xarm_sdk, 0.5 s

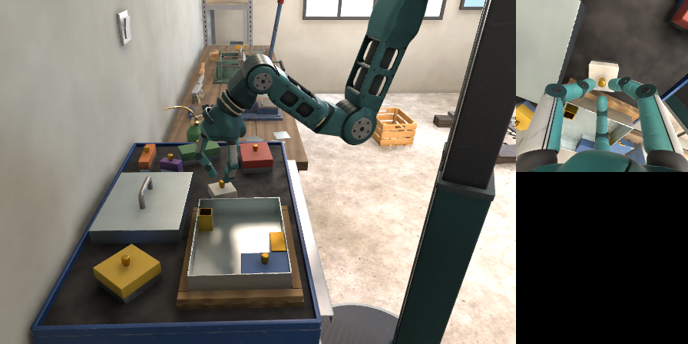R 380 266 1040, 4 5 -100, -90 -44 -6, 25, tips 0 -21 153, 18 10 152, -18 10 152. Base. Camera -39 927 1485, 39 -78 -49, -89 -45 0
arm.set_servo_cartesian([380.4, 266.4, 1040.3, -176.6, 1.8, -63.9])
arm.set_gripper_position(142)
arm.move_thumb(0.0, -20.8, 152.5)
arm.move_index(17.6, 10.2, 152.1)
arm.move_middle(-18.0, 10.4, 152.5)
base.move(0.0, 0.0, 0.0)

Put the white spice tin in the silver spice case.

arm.set_servo_cartesian([380.8, 266.9, 1017.5, -176.5, 2.0, -63.9])
arm.set_gripper_position(143)
arm.move_thumb(0.0, -20.9, 152.5)
arm.move_index(17.2, 10.1, 152.6)
arm.move_middle(-18.0, 10.5, 152.9)
base.move(0.1, 0.0, 0.0)
